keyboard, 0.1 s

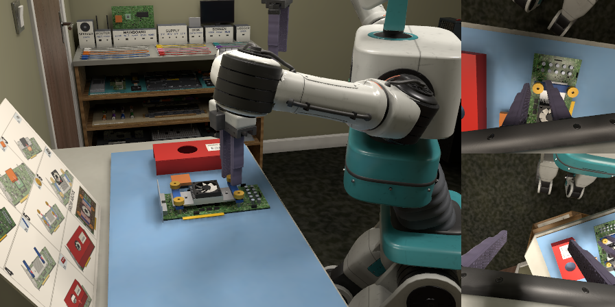R 123 267 1227, 0 100 0, -26 0 -97, 128. L 3 486 948, 0 100 0, 48 0 -88, 32. Base. Camera 1393, 0 41 91, 100 0 0

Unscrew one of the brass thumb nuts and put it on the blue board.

L> x19
